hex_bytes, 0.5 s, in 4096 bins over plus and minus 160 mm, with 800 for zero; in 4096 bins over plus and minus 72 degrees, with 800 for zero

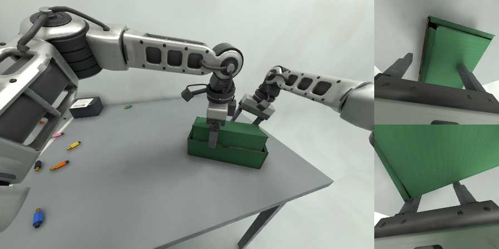R 225 293 433, -33 94 8, -91 -34 24, 70. L 88 242 327, 4 99 15, 25 -15 95, 103. Base. Head 18 34. Camera 348, 0 55 83, 100 0 0

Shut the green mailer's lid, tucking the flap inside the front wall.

8048038038008008005C37FE7BA9078717FF800188800800800800800
